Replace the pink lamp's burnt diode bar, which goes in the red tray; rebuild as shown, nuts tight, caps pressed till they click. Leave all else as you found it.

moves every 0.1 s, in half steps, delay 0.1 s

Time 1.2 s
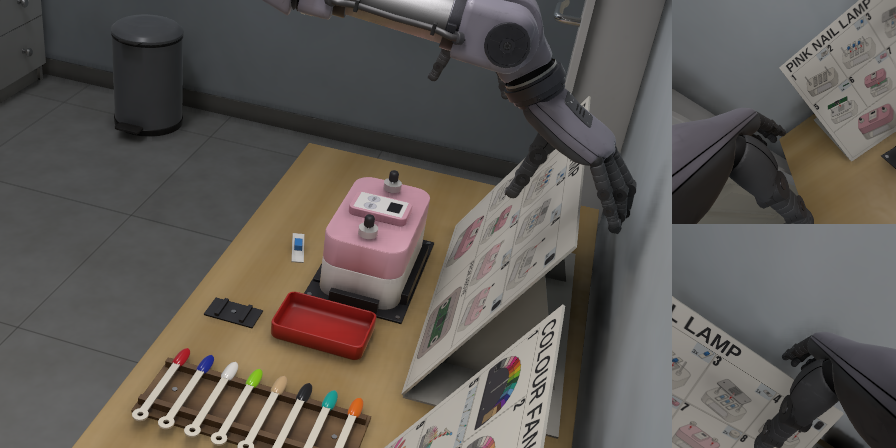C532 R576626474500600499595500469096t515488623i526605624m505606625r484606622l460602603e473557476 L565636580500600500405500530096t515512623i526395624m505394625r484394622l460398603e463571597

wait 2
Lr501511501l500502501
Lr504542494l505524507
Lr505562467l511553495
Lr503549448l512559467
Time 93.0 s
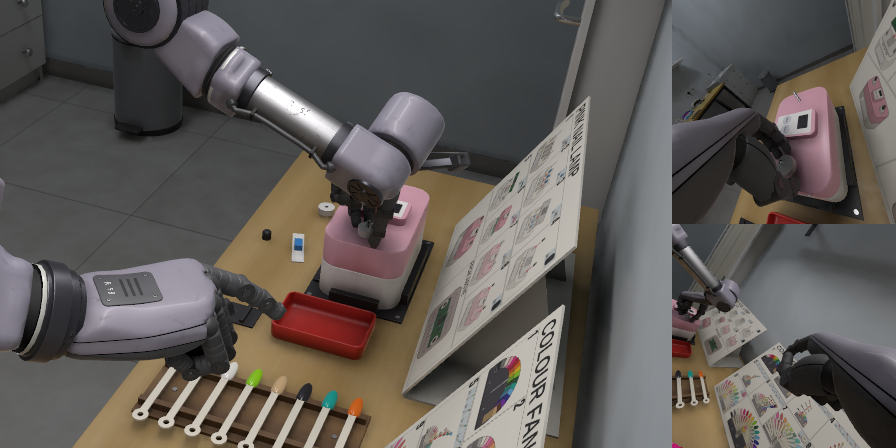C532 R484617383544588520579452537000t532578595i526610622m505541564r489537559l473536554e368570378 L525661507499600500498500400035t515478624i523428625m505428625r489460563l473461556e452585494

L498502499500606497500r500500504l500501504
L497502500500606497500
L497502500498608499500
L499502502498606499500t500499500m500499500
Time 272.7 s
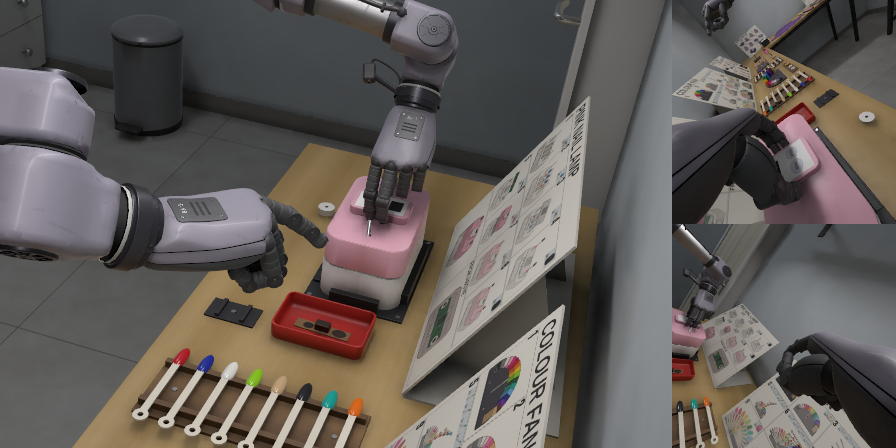C532 R493617409544588520579452537000t532578595i526610622m505541564r489537559l473536554e376570405 L530661523499600500530500595048t516485624i523421625m505421625r488457556l472460551e467583553

Lt499500500i500499500m500499500
Lt500501500i500499500m500499500
Lt500505500i500495500m500495500
Lt500510500i501490500m500490500r500502505l500501504
Lt499510500i501489500m500489501r500501505
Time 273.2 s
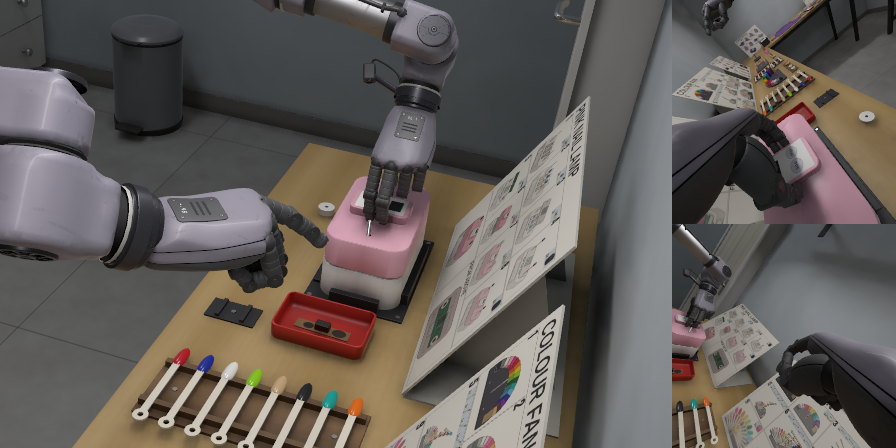C532 R493617409544588520579452537000t532578595i526610622m505541564r489537559l473536554e376570405 L530661523499600500530500595060t516490624i524414625m505415624r488458558l472460553e468583553

Lt499509500i501491500m500491501r500501505l500501504
Lm500494501r500501505l500501504
Lt499500500i500499500m500498501r500502505l500502505
Lt500497500i500505500m500503500r500501504
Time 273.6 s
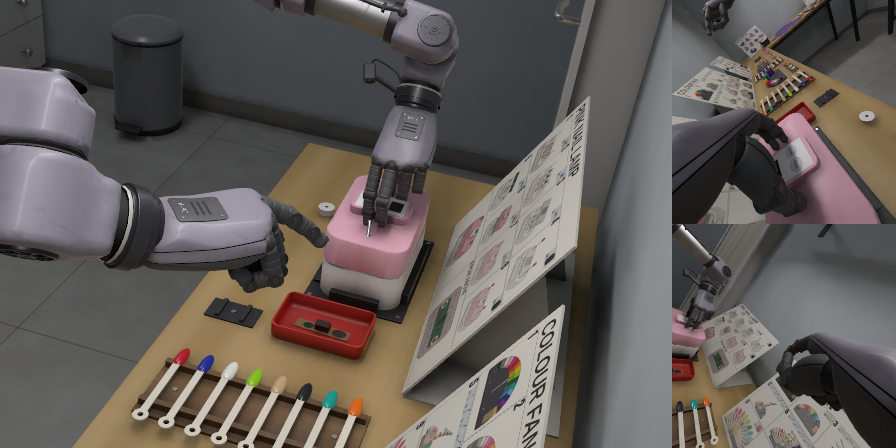C532 R493617409544588520579452537000t532578595i526610622m505541564r489537559l473536554e376570405 L530661523499600500530500595071t515496624i525409625m505411625r489460565l473462559e468583553

Lt500496500
Li499505500
Lt501486500i500505500m500506500r500500499l500500499
Lt502472498i499512500m500513499r500500497l500500497
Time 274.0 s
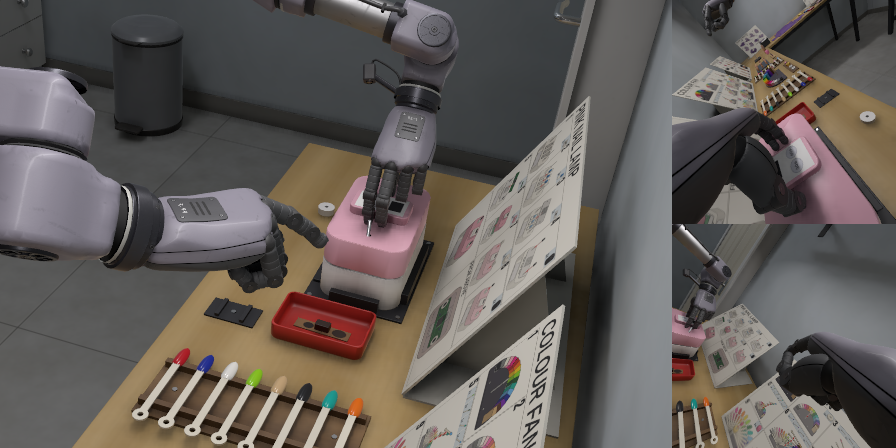C532 R493617409544588520579452537000t532578595i526610622m505541564r489537559l473536554e376570405 L530661523499600500530500595064t515493624i524413625m505413625r489460566l473463559e468583553

Lt502465494i499516499m500517497
L496500499t501478496i499511499m500512498r500500497l500500497
L496492499t501486498i499509499m500509499r500500497
L498478499t501491499i500506500m500507500l500500498
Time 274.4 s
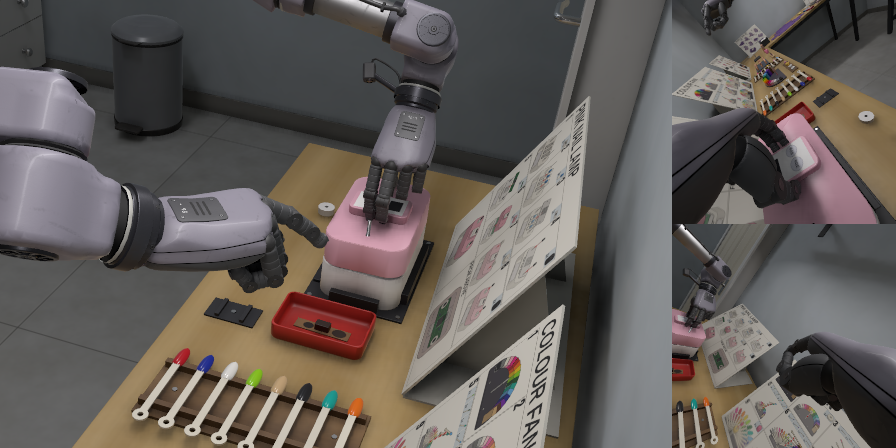C532 R493617409544588520579452537000t532578595i526610622m505541564r489537559l473536554e376570405 L530660523499600500530500595047t515482624i523420625m505420625r489460562l473462556e467583553

L500460500t501493499i500503500m500505500r500500497l500500498
L500458500t501495499i500502500m500504500l500499498
L500468500t501497500i500501500m500503500r500499498
L500480500t501498500m500502500l500499499
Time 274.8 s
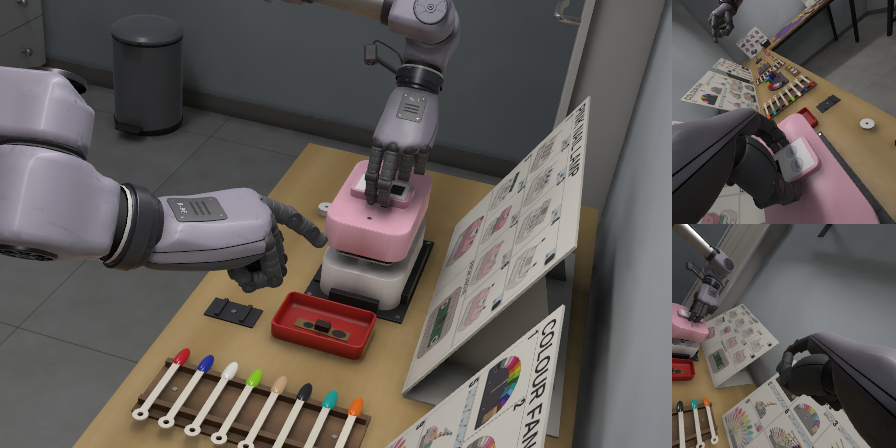C532 R493617409544588520579452537000t532578595i526610622m505541564r489537559l473536554e376570405 L530652523499600500530500595049t515484624i524420625m505420626r488459559l473462553e465582556

Lt500498500i500501500r500499501l500499500
Lt500498500i500500499r500500502l500500502
Lt500499500r500500503
Lm500501500l500501502
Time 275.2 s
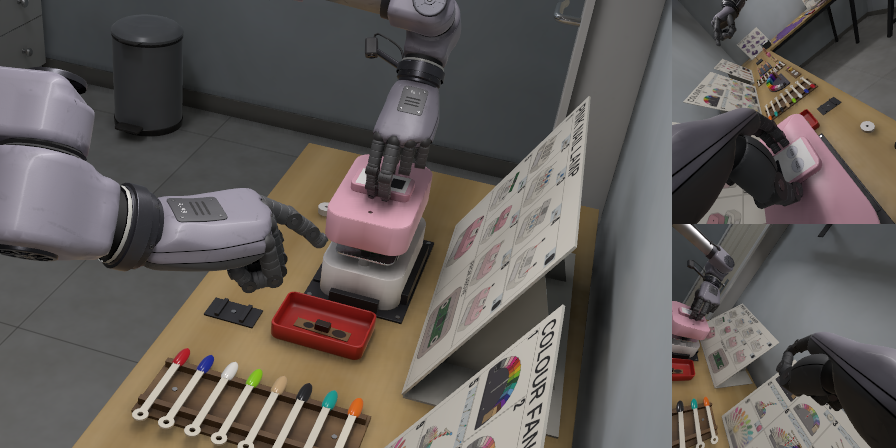C532 R493617409544588520579452537000t532578595i526610622m505541564r489537559l473536554e376570405 L530651523499600500530500595050t515485625i524419625m505420626r488459560l473461555e465582557

Li500500501r500501502l500501502 B500495500
Lr500501502 B500483500
Lt500499500 B501468499
Ll500500501 B501455499
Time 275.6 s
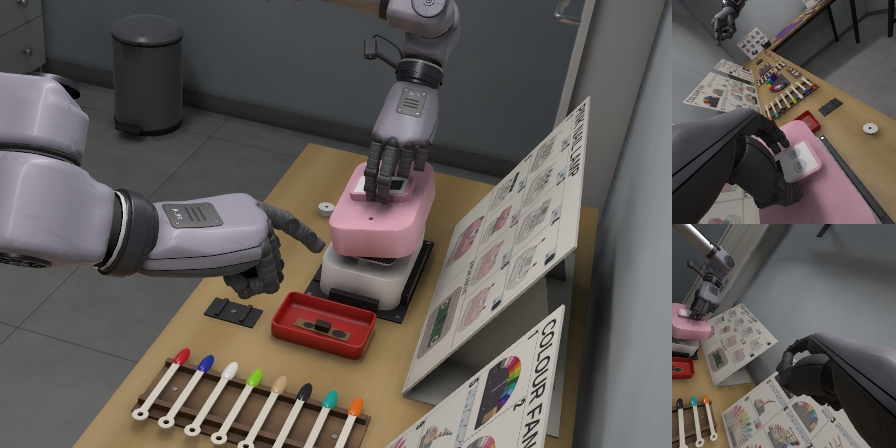C532 R490617400544588520579452537000t532578595i526610622m505541564r489537559l473536554e374570399 L528651515499600500530500595053t515488625i524419626m505421626r489460563l473462557e463582550

Lt500501500i500501500m500499500r500500501 B501450499
L496504492t501495500i500498500m500497500r500500503l500500503 B501452500
Lt502487501i500495500m500494500 B500462499
Lt503479501 B500477499
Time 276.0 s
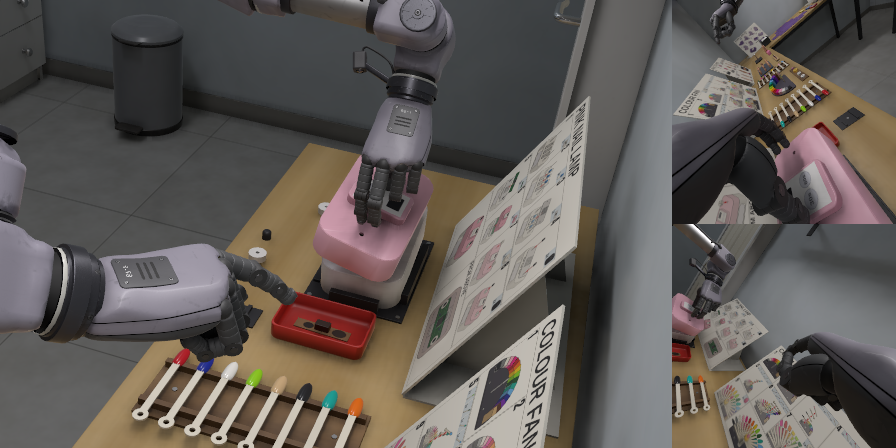C532 R485617382544587520579452537000t532578595i526610622m505541564r489537559l473536554e368569380 L525649497502600504530495595079t508510622i524416626m505416626r489460566l473462560e457582532

Lt506473501
Lt511470501
Lt512467500
L476526488489498509500t513467498
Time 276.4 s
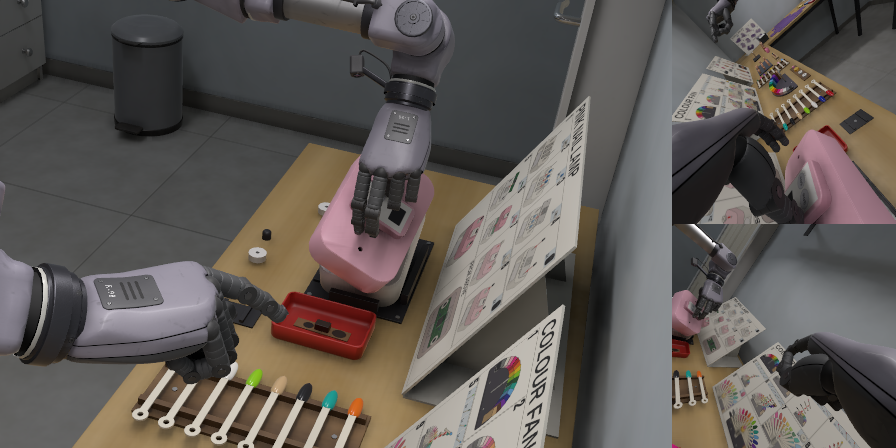C532 R485617382544587520579451537000t532578595i526610622m505541564r489537559l473536554e367570378 L525648497503600506530494595074t508504623i524415626m505415626r489460566l473462560e456582529

Lt514467497
Lt515468497
Lt515470497
Lt516471496
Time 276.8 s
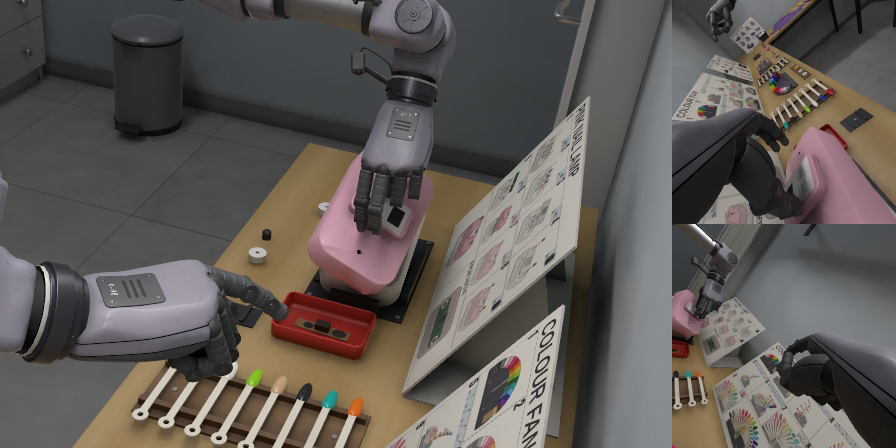C532 R485617382544587520579451537000t532578595i526610622m505541564r489537559l473536554e367570378 L526647497504600506530493595066t510497624i524415626m505415626r489460566l473462560e456582529

L470534486t516472496
Lt516472496
L489504495499500502500t516472496
Lt516472496
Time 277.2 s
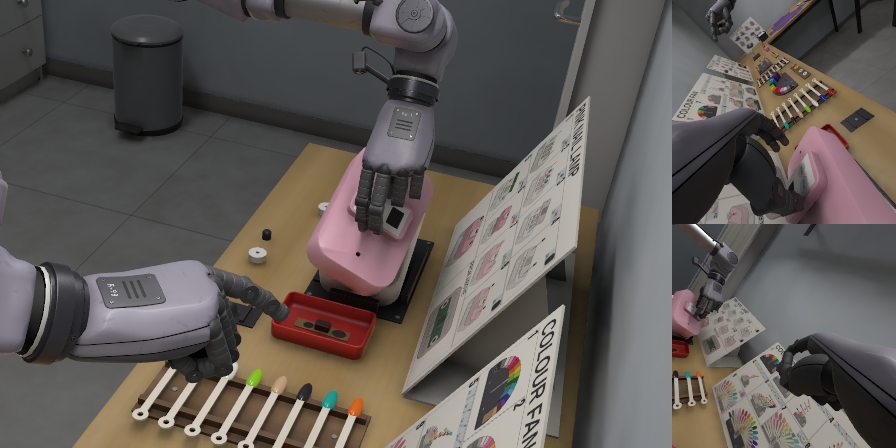C532 R484617382544588520579452537000t532578595i526610622m505541564r489537559l473536554e367570378 L526646497506599509531489595051t520481623i524415626m505415626r489460566l473462560e456582528

Lt510481497
L492508501t497500502i500502500m500504500
L490496503496496502500t492512504i499506500m500507500
L485490507497486500500t492513504i499509500m500510500
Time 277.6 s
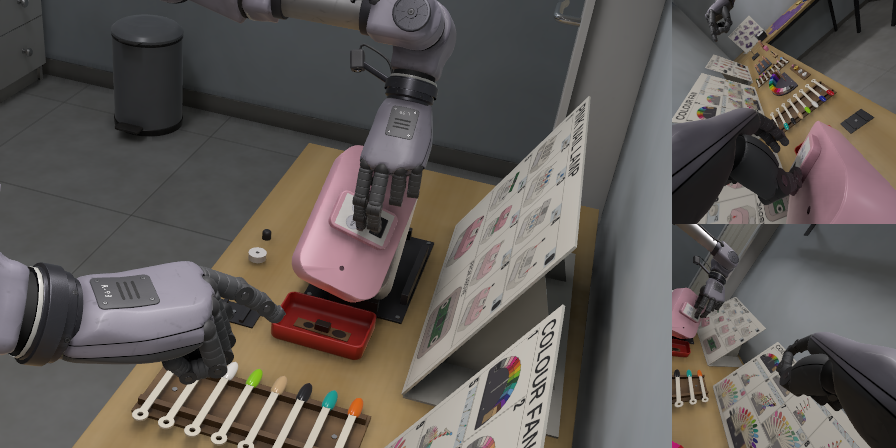C532 R484617382544588520579452537000t532578595i526610622m505541564r489537559l473536554e367570378 L525646496504600507530492595043t519476623i524417626m505419626r489460566l473462560e456582529

L479490512496470499500i499510500m500511500
L471502521494452498500t499501500i499505500m500506500
L458516532495434497500i499506500m500504500
L447530541496416495500t502493499i500503499m500502499l500500499
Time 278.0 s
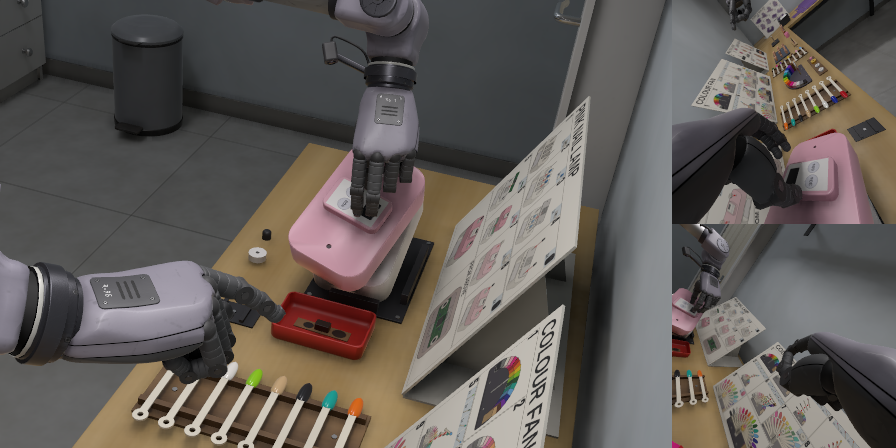C532 R485617382544588520579452537000t532578595i526610622m505541564r489537559l473536554e367569378 L519645501504600507496494600045t512487624i523427626m505428626r489460566l473462560e443578541

L439538545495404494500t503489499i500503499m500503499r500500498l500500498
L435540547493398493500t504488499i500502499m500503499
L431548549492396494500t506487500i500502500r500500497l500500498
L438550542493406493500t506488500i500503500
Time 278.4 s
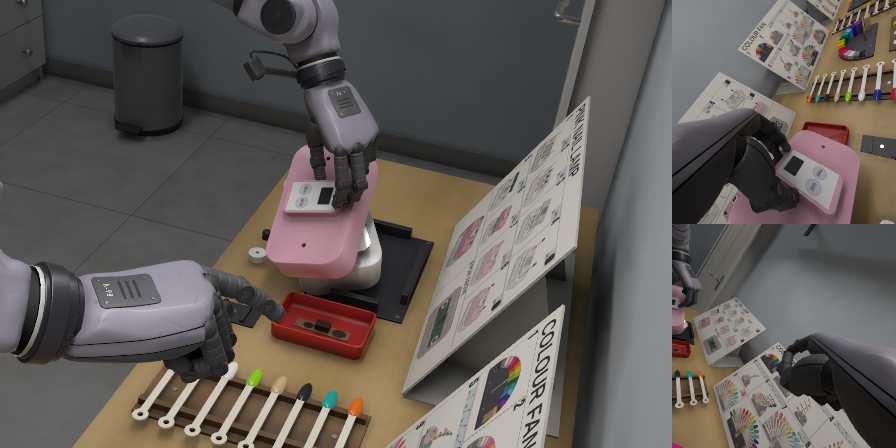C532 R484617382544588520579452537000t532578595i526610622m505541564r489537559l473536554e367569378 L507651512503600506430498571045t511488624i523427625m505430625r489460564l473462558e418570544

L454544531496426492500t504486499
L455550532498438496500t505488499i499506499
L447564533497440500500t508489500i499509499m500507498l500499499
L441574532498448503500t509491501m500511498r500499499
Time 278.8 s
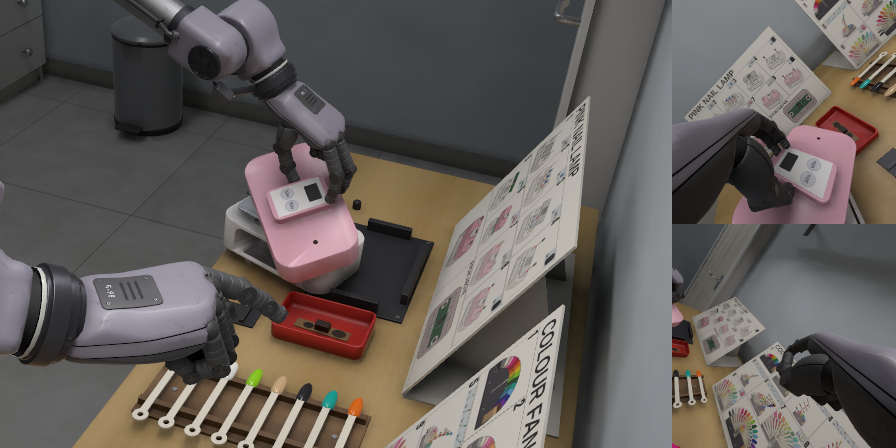C532 R485617382544587520579451537000t532578595i526610622m505541564r489537559l473536554e367569378 L503653518508600505404507526043t504477621i524417626m505419626r489460563l473462556e406568535

L491502499500500500500
Lt511494502i499517499m500517497l500500499
Lt507488499m500512497r500500499
Lt505491499i499509498
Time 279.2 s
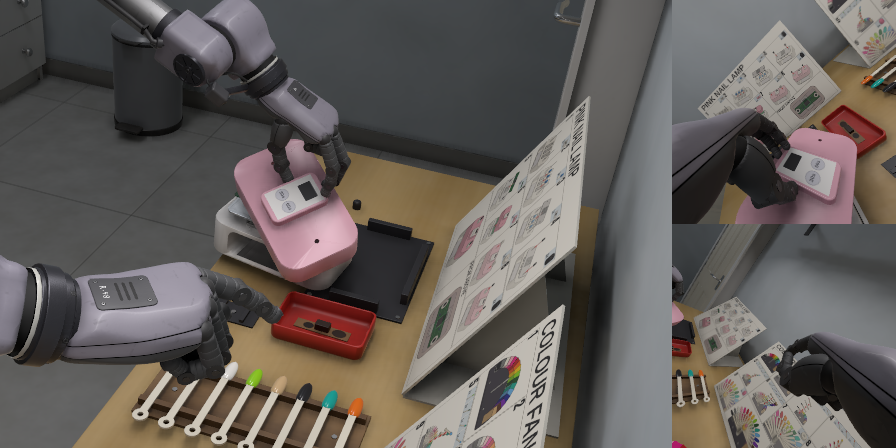C532 R484617382544588520579452537000t532578595i526610622m505541564r489537559l473536554e367570378 L503651518509599506405506530040t511481624i523424626m505428626r489459562l473462555e405568536

Lt505494500i499507499m500503499
Lr500500501l500500501
L496510499
L496508499
Lt504494499i500505499m500502499
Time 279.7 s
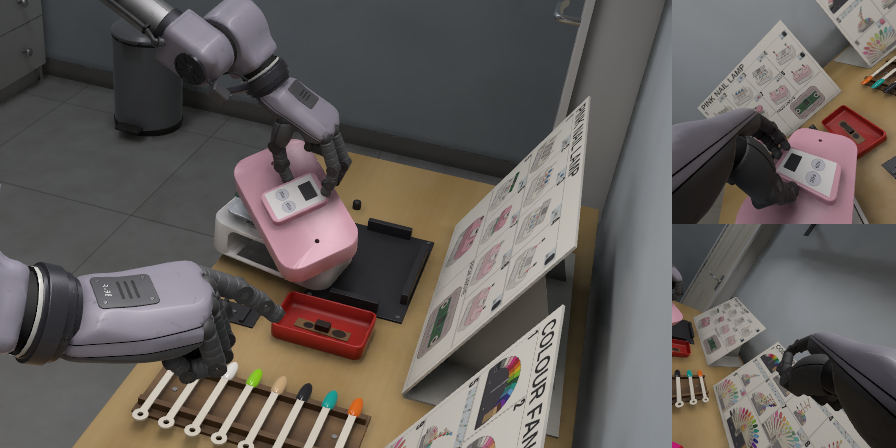C532 R484617382544588520579452537000t532578595i526610622m505541564r489537559l473536554e367570378 L503651518508600505405506530040t511482624i523424626m505428625r489459562l473462556e405568536

L496508499t501498500i500502500m500501500
Lt499500500i500499500m500499500
Lt500501500
Li500499500m500499500
Lt501502500i500499500m500499500
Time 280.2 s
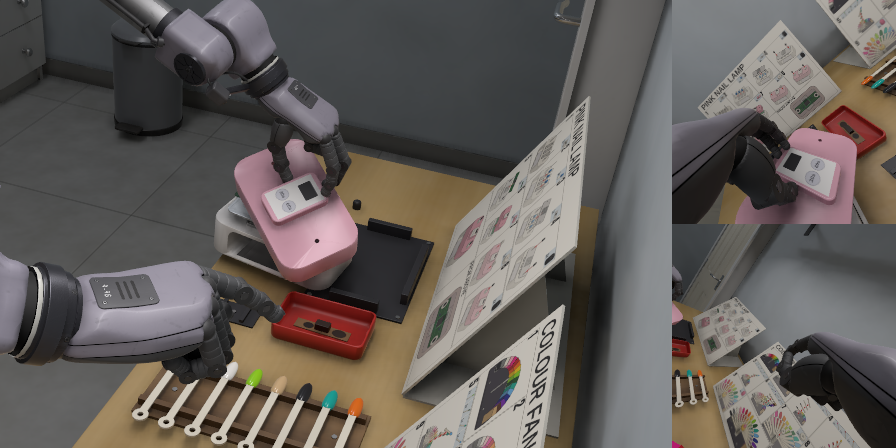C532 R484617382544588520579452537000t532578595i526610622m505541564r489537559l473536554e367570378 L503652518508600505405506530042t510482623i523422626m505426625r489459562l473462556e405568536

Lt501504501i500497500m500498500
Lt502509501i501494500m500492500
Lt504514501i501492500m500486500r500501502l500501502
Lt506518500i501491500m500486500r500501503
Lt505517500m500492500l500501502
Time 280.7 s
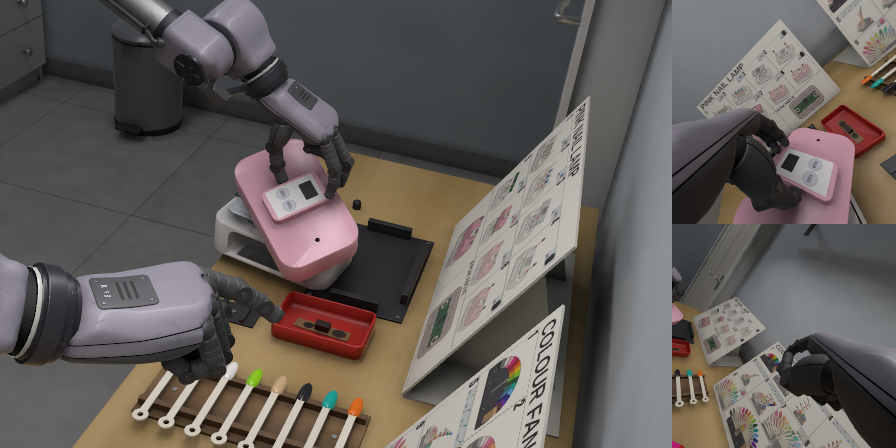C532 R484617381544588520579452537000t532578595i526610622m505541564r489537559l473536554e367570378 L502652517508600505405506529065t514493624i524413626m505413626r489460564l473462558e406568536

Lt504512499i500497500r500500502l500500502
hold
L500500500t500502500
Lt498495501
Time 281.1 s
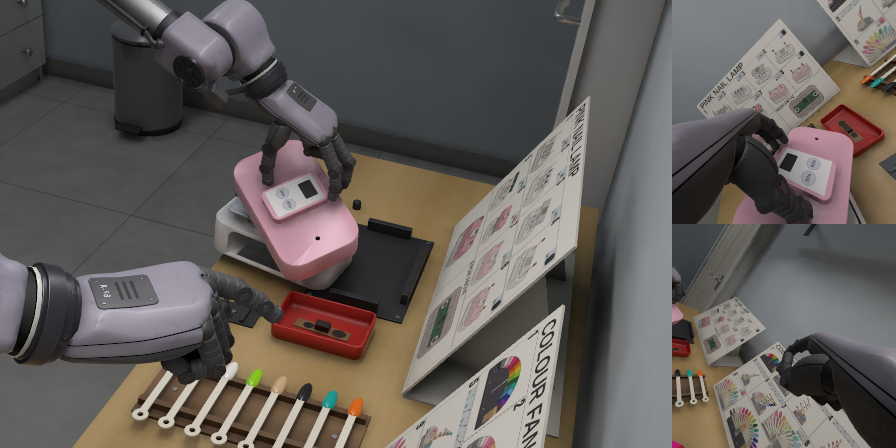C532 R484617382544588520579452537000t532578595i526610622m505541564r489537559l473536554e367570378 L502652518508600505405506529079t518505624i524410626m505410625r489460566l473462560e405568536

Lt497491501
hold
Lt498493500
hold
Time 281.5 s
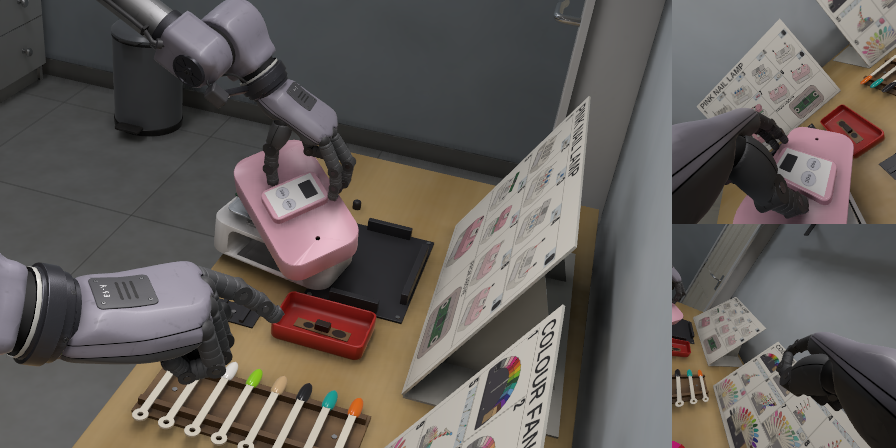C532 R484617382544588520579452537000t532578595i526610622m505541564r489537559l473536554e367569378 L502652517508600505405506529071t515497624i524410626m505410625r489460566l473462560e405568536

L500494500t499496500
L500484500
L501474498502504501500t500501500
L501470496504508505500
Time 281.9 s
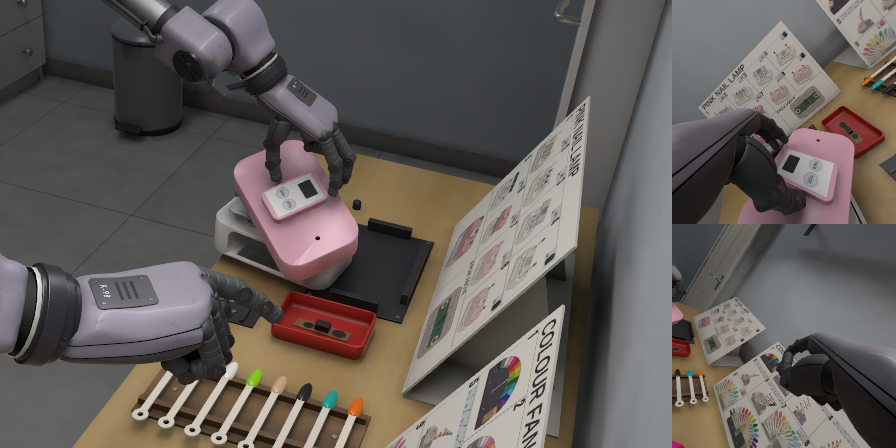C532 R484617382544588520579452537000t532578595i526610622m505541564r489537559l473536554e367570378 L502648517507600506405505531069t514494624i524410626m505410625r489460566l473462560e405567537

L497480493509518509500
L495496489515528513500
L494506481524538517500
L492510477531548519500
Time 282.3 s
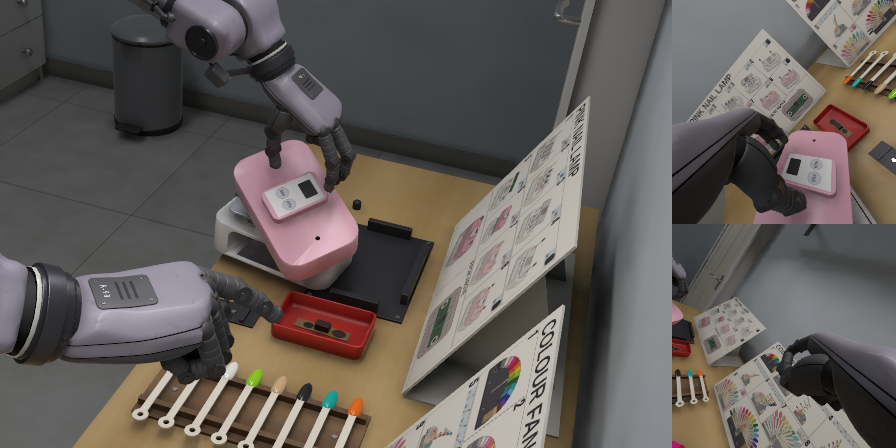C532 R484617382544588520579452537000t532578595i526610622m505541564r489537559l473536554e367570378 L501647515500598520415489552070t515495624i524410626m505410625r489460566l473462560e407569536

L489512475534554517500
L487512476537554514500
L489512477533546509500
L491510481525538506500
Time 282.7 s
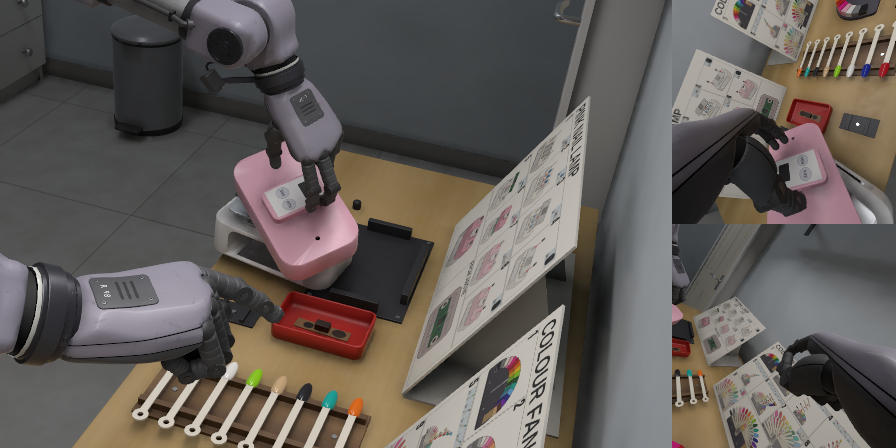C532 R484617381544588520579452537000t532578595i526610622m505541564r489537559l473536554e367570378 L499649511502591541438469572070t515495624i524410626m505410625r489460566l473462560e409574521

L493506490519526504500
L496504495512516501500
L498504496507510500500
hold
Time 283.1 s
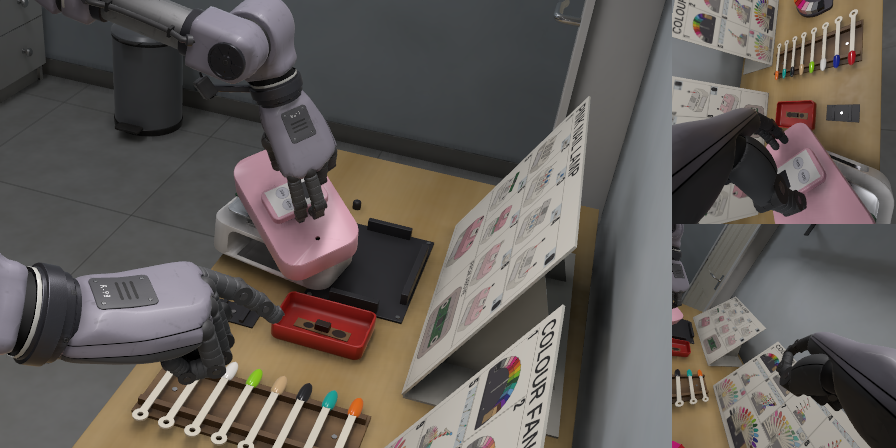C532 R484617382544588520579452537000t532578595i526610622m505541564r489537559l473536554e367570378 L498650510508586550450460577070t515495624i524410626m505410625r489460566l473462560e408575515

L498500499503502500500
hold
hold
hold
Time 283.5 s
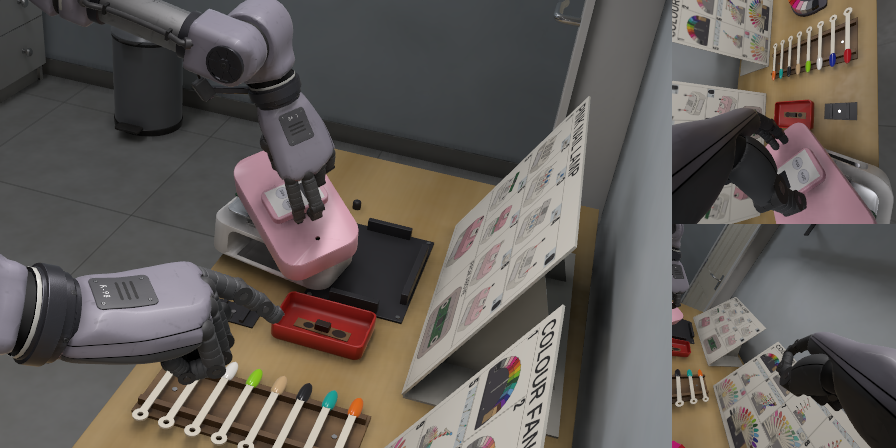C532 R484617382544588520579452537000t532578595i526610622m505541564r489537559l473536554e367570378 L497650510508586551450459577070t515495624i524410626m505410625r489460566l473462560e408575514

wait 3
L502502504497500500500t500498500i500501500m500502500
L503504510494500501500t501496500
L504508515493500500500t501485500i500506500m500507499r500500498l500500498
L503512517494500498500t501500500i500501500m500501500r500500501l500501500
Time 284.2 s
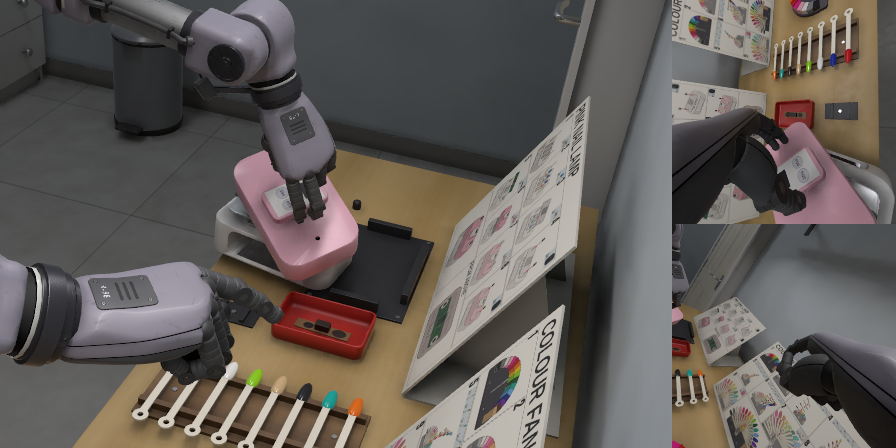C532 R484617382544588520579452537000t532578595i526610622m505541564r489537559l473536554e367570378 L498651511508587549450461578065t515492624i524411626m505412625r489460566l473462560e409575519

L501514513496500499500t500504500r500500501l500500501
L503516510i500499500l500500501
L503516507
L503512507
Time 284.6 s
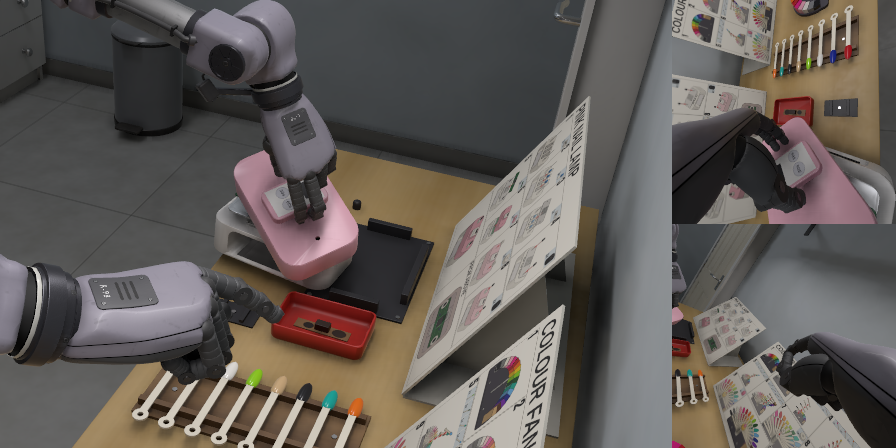C532 R484617382544588520579452537000t532578595i526610622m505541564r489537559l473536554e367570378 L499655514509588546450464579065t515493625i524413626m505413625r489460566l473463560e410575522

L499506504
hold
hold
hold
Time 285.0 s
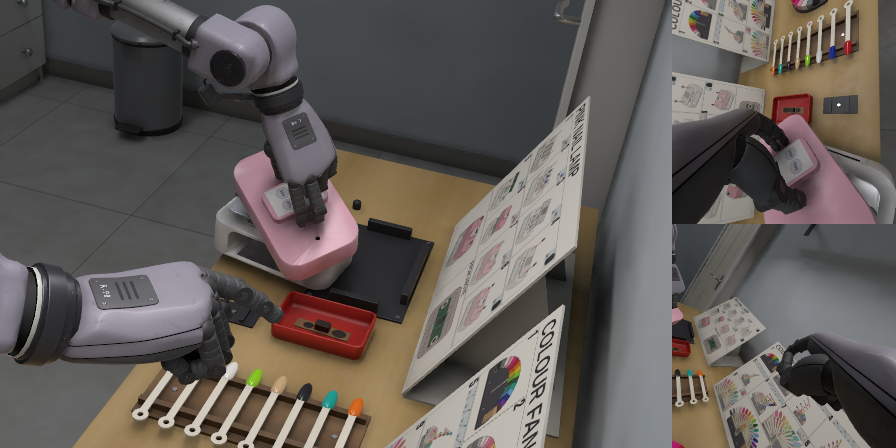C532 R484617382544588520579452537000t532578595i526610622m505541564r489537559l473536554e367570378 L499655514509588546450464579065t515493625i524413626m505413625r489460566l473463560e411575523

Lt500497500i500502500m500504500
Lt500493500i499505500m500507500
Lt500490500i499508500m500510500
Lt500489500i499510500m500510500
Lt500490500i499511500m500511500
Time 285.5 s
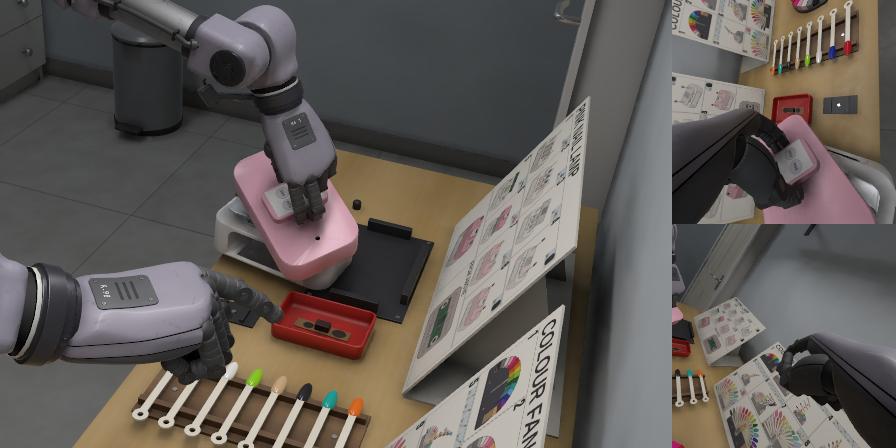C532 R484617382544588520579452537000t532578595i526610622m505541564r489537559l473536554e367570378 L499655514509588546450464579049t515485625i523421626m505421626r489460566l473463560e411575523

Lt500496499i500502499m500503499
Lt501481497i500507499m500508497r500500497l500500498
Lt502467492i499513497m500514495
L500498500t503464490i499516497m500517495r500500497l500500497
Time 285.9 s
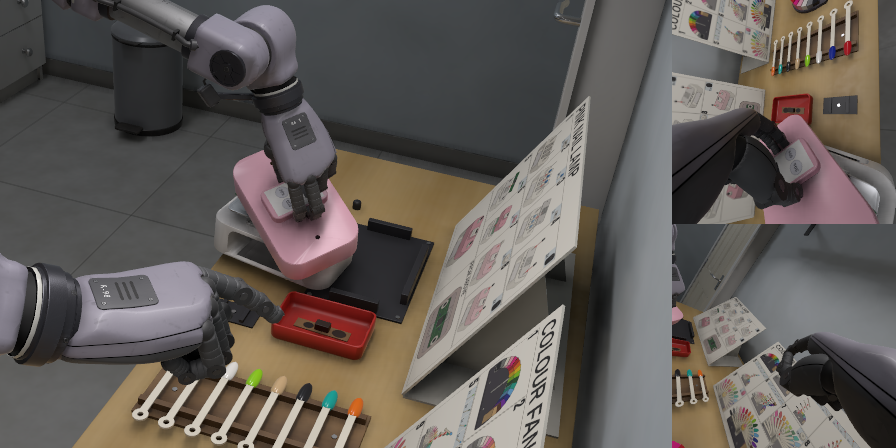C532 R484617382544588520579452537000t532578595i526610622m505541564r489537559l473536554e367570378 L499655514509588546450464579046t515484625i523422625m505423625r489460564l473463558e411575523

L500492500t503463489i498519496m500520494r500500497
L500486500r500500497l500500498
L500482500r500500497l500500498
L503482500r500499497l500500498
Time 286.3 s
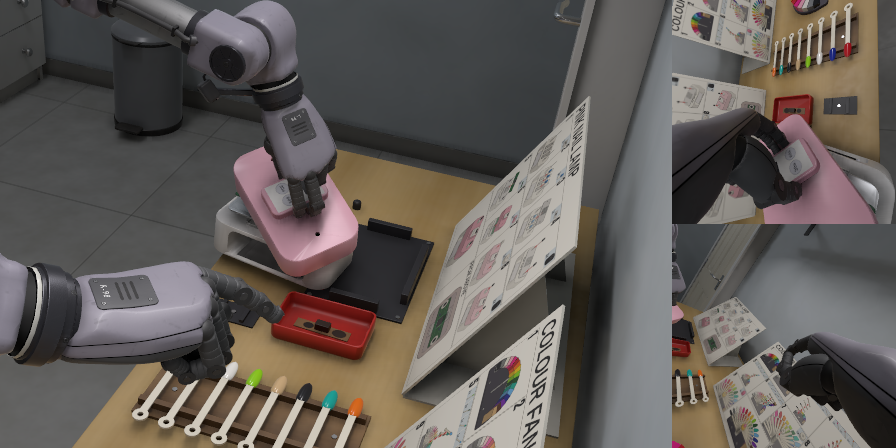C532 R484617382544588520579452537000t532578595i526610622m505541564r489537559l473536554e367570378 L498652514509588546450464579045t514483625i523423625m505423625r489460560l473463555e410575523

L503482500
L500484500t504464489r500499497l500499498
hold
hold
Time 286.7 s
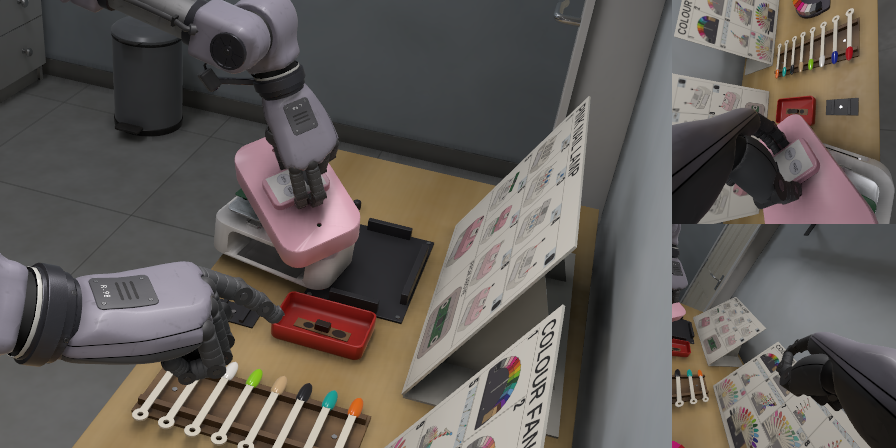C532 R484617382544588520579452537000t532578595i526610622m505541564r489537559l473536554e367570378 L498650514509588546450464579045t515483625i523423625m505423626r488458556l473462553e409574524

Lr500499499l500499498
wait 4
L503500500
hold
hold
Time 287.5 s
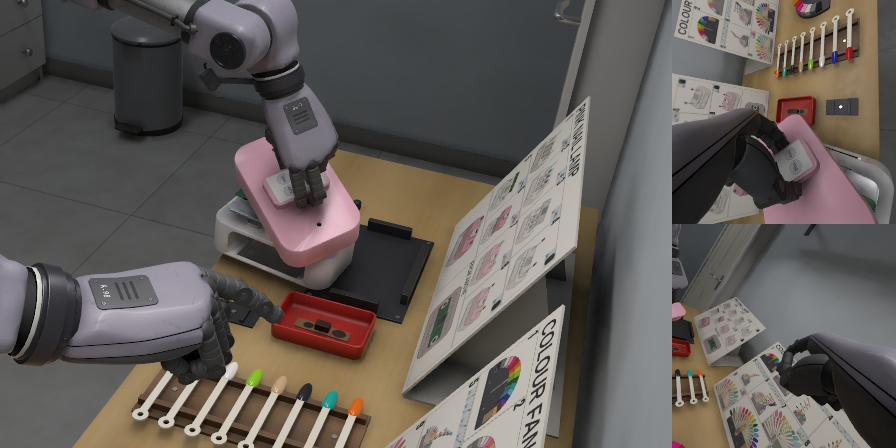C532 R484617382544588520579452537000t532578595i526610622m505541564r489537559l473536554e367570378 L499650514509588546450464579045t515483625i523423625m505423626r488458556l472461551e410574524

hold
L500488500
L500474500
L500460500
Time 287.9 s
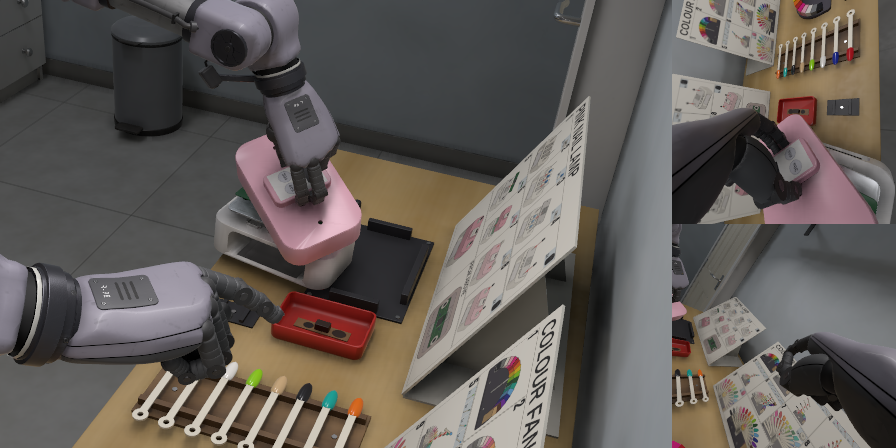C532 R484617382544588520579452537000t532578595i526610622m505541564r489537559l473536554e367570378 L499647514509588546450464579045t515483625i523423625m505423626r488458556l472461551e409574524

L500452500
L502454504497498500500
L507464510490496500500
L512476521480494503500
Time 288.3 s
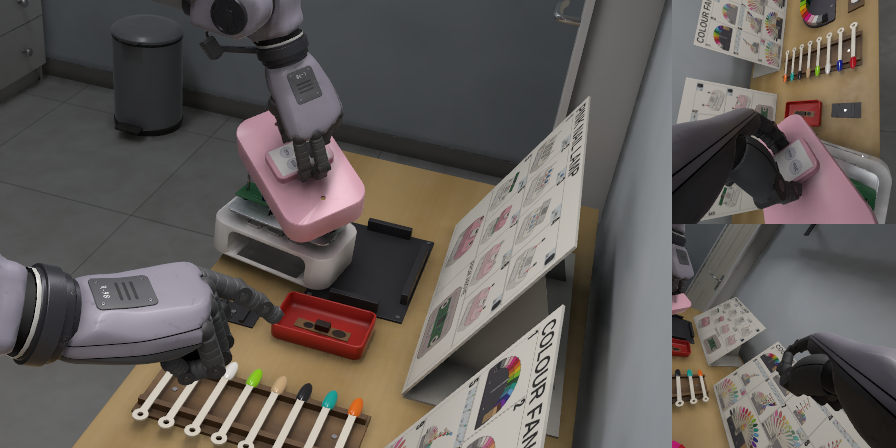C532 R484617381544588520579452537000t532578595i526610622m505541564r489537559l473536554e367570378 L500637515508591542449468580045t515483625i523423625m505423626r488458556l472461551e409572530

L518484530469492505500
L522486538462488505500
L523484541457488506500
L521486537459488506500
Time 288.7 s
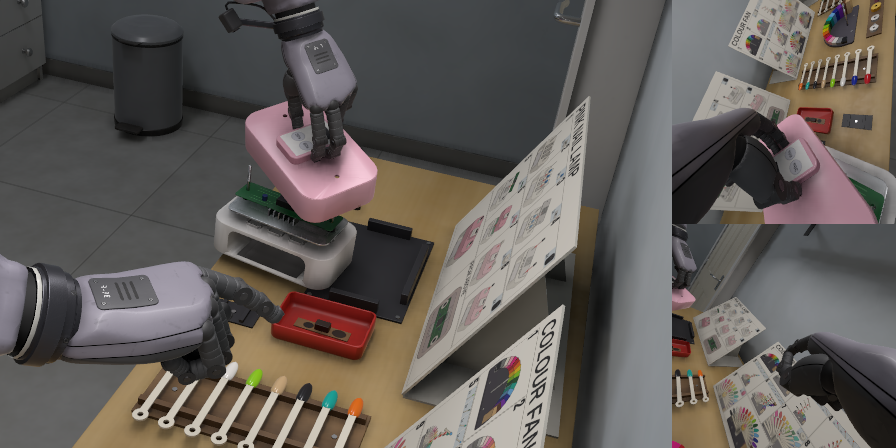C532 R484617382544588520579452537000t532578595i526610622m505541564r489537559l473536554e367569378 L504635522501599515444488582045t515483625i523423625m505423626r488458556l472461551e421556564

L518490530466490503500
L512494518477492501500
L508496513487494501500
L505498506493498500500t505464489r500499500l500499500
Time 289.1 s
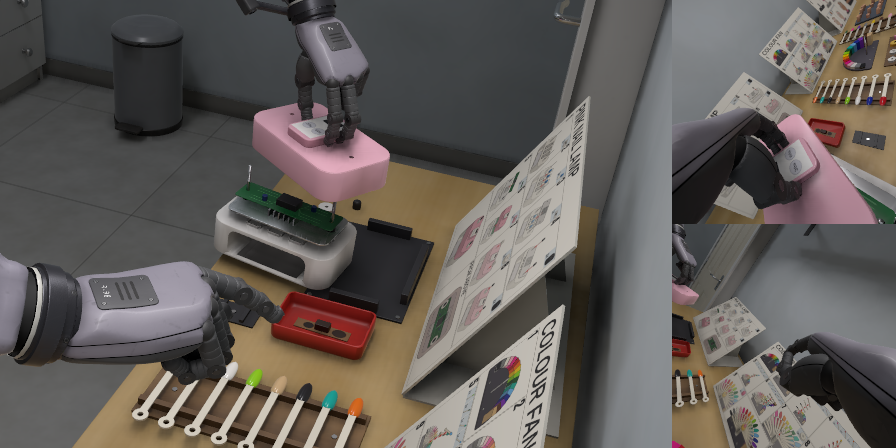C532 R484617382544588520579452537000t532578595i526610622m505541564r489537559l473536554e367569378 L506633525500600501439499580045t515483625i523423625m505423626r488458556l472461551e433542578

L502500501
L500500500500500500500
hold
B500501500
